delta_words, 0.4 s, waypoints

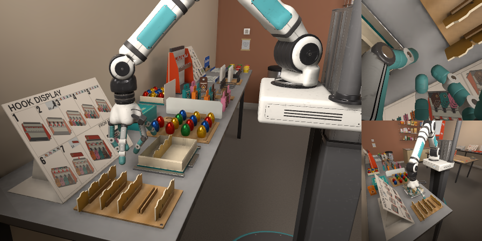R -155 371 825, 4 100 -1, -95 4 30, 25, tips 0 -21 147, 112 -36 129, 12 17 147, -12 16 146, -112 -36 129. Base. Camera 467, 0 32 95, 100 -1 0

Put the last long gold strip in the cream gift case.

R left 73 down 13 near 106 tipleft 2 close 1t500500500i499500500m500500500r500501500l501500500 B500500500
